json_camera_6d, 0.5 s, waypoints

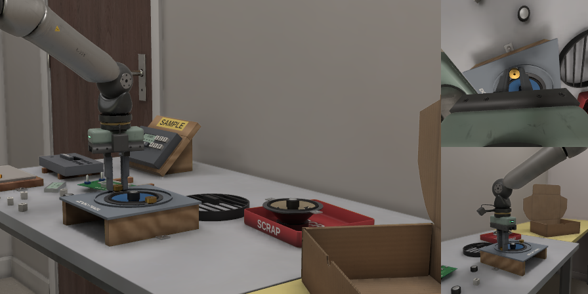R -222 80 1578, 0 99 16, 93 -6 37, 21. Camera 408, 0 -99 -16
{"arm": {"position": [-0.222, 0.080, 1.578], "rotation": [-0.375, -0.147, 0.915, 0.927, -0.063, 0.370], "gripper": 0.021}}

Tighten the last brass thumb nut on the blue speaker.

{"arm": {"position": [-0.222, 0.079, 1.578], "rotation": [0.194, -0.156, 0.969, 0.981, 0.028, -0.192], "gripper": 0.000}}
